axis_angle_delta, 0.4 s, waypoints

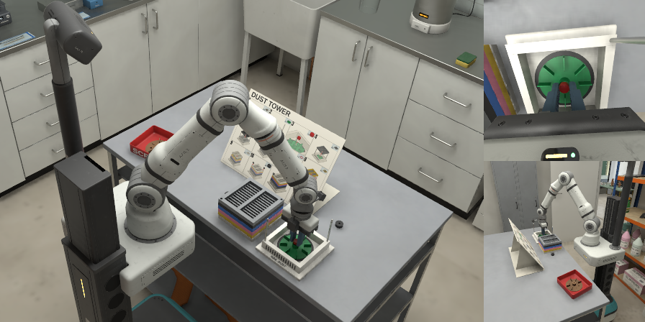R 363 -356 899, 0 0 -100, 1 -100 0, 17. Base. Camera -716 -1026 2283, 58 50 -65, 68 -73 6

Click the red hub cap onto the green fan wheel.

position: 0.0 0.0 -1.3; rotation: 0.66 0.75 -0.06 0.1; gripper: 0.7
base: 0.0 0.0 0.0
